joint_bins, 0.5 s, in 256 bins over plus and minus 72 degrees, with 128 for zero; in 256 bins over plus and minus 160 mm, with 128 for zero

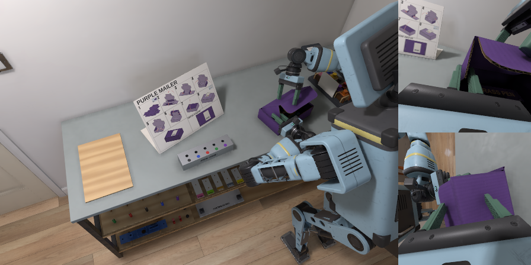R joints 106 5 -74 67 107 -93 -32, 488 66 172, -43 35 -83, 90 14 -41, 90. L joints 62 32 -85 125 -49 -97 85, 470 127 111, 99 15 -7, 15 -99 -1, 16. Torso joints 395. Base. Camera -191 812 1184, 55 -22 -81, -42 -91 -4

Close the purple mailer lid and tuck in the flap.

128 128 128 128 128 128 128 208 125 127 126 132 123 124 125 51 128 128 128 128
